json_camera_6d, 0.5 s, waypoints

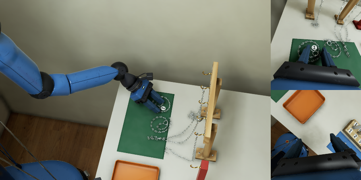R -128 394 1316, 41 39 83, 65 52 -56, 94. L 94 63 1601, 72 62 33, -38 74 -55, 40. Camera 1422, -3 -52 -85
{"right": {"position": [-0.128, 0.394, 1.316], "rotation": [0.647, -0.762, 0.039, 0.646, 0.520, -0.559], "gripper": 0.094}, "left": {"position": [0.094, 0.063, 1.601], "rotation": [0.584, -0.271, -0.765, -0.382, 0.740, -0.553], "gripper": 0.040}}

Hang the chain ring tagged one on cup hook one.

{"right": {"position": [-0.128, 0.394, 1.316], "rotation": [0.647, -0.762, 0.039, 0.646, 0.520, -0.559], "gripper": 0.094}, "left": {"position": [0.095, 0.065, 1.603], "rotation": [0.587, -0.275, -0.761, -0.382, 0.735, -0.560], "gripper": 0.034}}
